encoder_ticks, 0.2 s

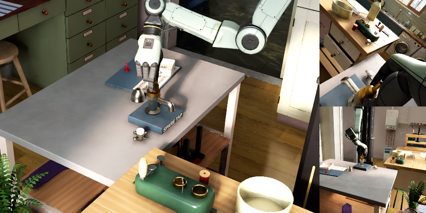R joints -25 15 90 39 -106 -80, 430 302 139, -5 -2 -100, -46 89 0, 17, tips 19 31 148, 20 80 150, 8 54 76, -14 51 68. Torso joints 830. Base. Camera -597 1517 1029, 54 -66 -52, -76 -65 5
1760,2222,3074,2491,839,1136,17,19,31,148,20,80,150,8,54,76,-14,51,68,830,0,0,2048

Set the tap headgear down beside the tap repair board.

1756,2228,3077,2486,825,1134,1,21,46,144,23,64,146,9,54,76,-14,51,67,830,0,0,2048
